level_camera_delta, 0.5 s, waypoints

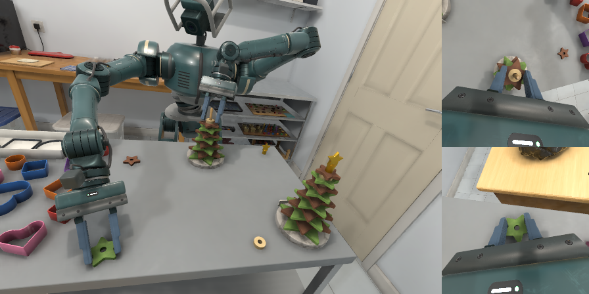R -166 388 230, 37 70 -61, -86 0 -51, 36. L 4 247 606, -13 88 -46, -97 -1 26, 36. Base. Camera 1205, 7 50 86, 99 -15 0

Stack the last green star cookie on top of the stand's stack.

R507434557500500500498 L490463471500500500504 B500500500
